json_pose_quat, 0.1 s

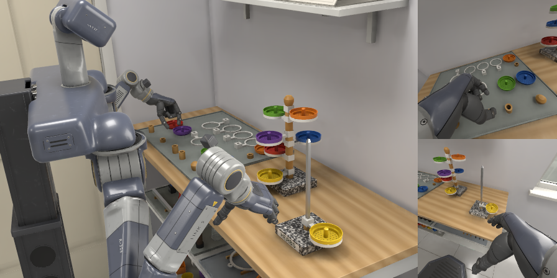R 322 -291 1072, -13 47 -87, 99 12 -8, 96, tips 15 -12 123, 21 106 124, 4 106 125, -13 107 122, -28 104 102. L 383 569 996, 14 -36 -92, -97 -24 -5, 20, tips 15 -22 124, 15 -71 126, 6 -43 75, -10 -40 66, -22 -39 59. Base. Camera -9 -1158 1631, 27 89 -37, 94 -32 -7
{"right": {"position": [0.322, -0.291, 1.072], "rotation": [0.215, -0.650, -0.716, -0.136], "gripper": 0.096, "thumb": [0.015, -0.012, 0.123], "index": [0.021, 0.106, 0.124], "middle": [0.004, 0.106, 0.125], "ring": [-0.013, 0.107, 0.122], "little": [-0.028, 0.104, 0.102]}, "left": {"position": [0.383, 0.569, 0.996], "rotation": [0.102, 0.770, -0.606, 0.171], "gripper": 0.020, "thumb": [0.015, -0.022, 0.124], "index": [0.015, -0.071, 0.126], "middle": [0.006, -0.043, 0.075], "ring": [-0.010, -0.040, 0.066], "little": [-0.022, -0.039, 0.059]}, "base": [0.000, 0.000, 0.000]}

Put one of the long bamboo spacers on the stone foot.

{"right": {"position": [0.322, -0.290, 1.072], "rotation": [0.216, -0.649, -0.716, -0.136]}, "left": {"position": [0.382, 0.597, 0.956], "rotation": [0.129, 0.771, -0.596, 0.184], "gripper": 0.021, "index": [0.015, -0.072, 0.126], "middle": [0.006, -0.043, 0.074], "little": [-0.021, -0.039, 0.059]}}
